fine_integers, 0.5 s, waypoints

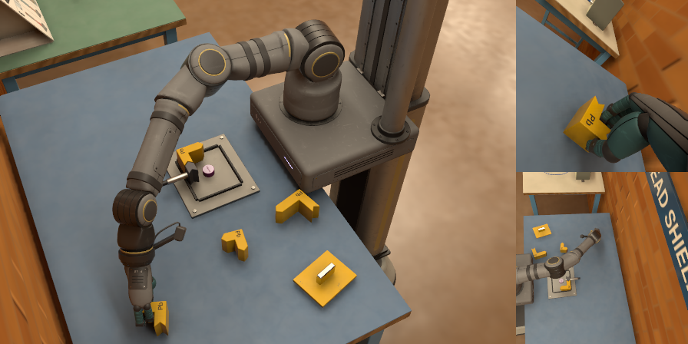R 583 305 32, 0 0 -100, 46 89 0, 16, tips 12 25 104, 19 53 105, 4 55 105. Base. Camera 624 869 1082, -28 -57 -77, -90 44 0
58320,30540,3244,7372,30527,-7,1588,1211,2509,10413,1868,5260,10543,420,5454,10500,0,0,0

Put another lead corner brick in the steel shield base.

57603,30506,3162,10434,29617,-8,74,1714,5929,8674,1633,2791,9394,437,4157,9899,5,-1,0
